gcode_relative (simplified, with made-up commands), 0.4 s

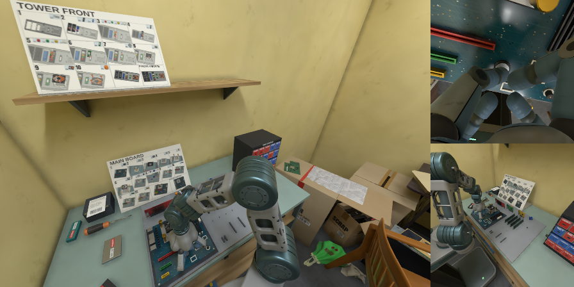R 350 70 55, 0 0 -100, -49 -87 0, 2, tips 0 0 157, 21 0 124, 0 21 125, -21 0 124. Base. Camera 19 118 739, 76 -44 -48, -50 -87 0

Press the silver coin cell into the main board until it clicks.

G91 G1 X0.0 Y-0.3 Z-7.9 A0.0 B0.0 C0.0 S2.3
